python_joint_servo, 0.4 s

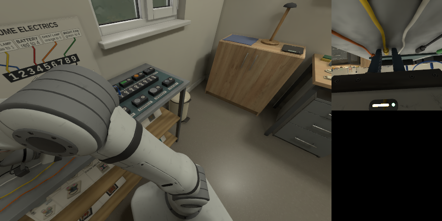R joints -64 25 99 -38 92 -42, 370 322 815, 34 -69 -63, 90 45 0, 20. Torso joints 212. Base. Camera -3 116 1245, 63 -29 -71, -42 -91 0
arm.servo_j([-1.115, 0.431, 1.724, -0.661, 1.613, -0.725])
arm.gripper.move(0.020)
torso.move(0.212)
base.move(0.000, 0.000, 0.000)

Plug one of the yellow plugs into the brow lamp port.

arm.servo_j([-1.116, 0.427, 1.723, -0.661, 1.614, -0.727])
arm.gripper.move(0.000)
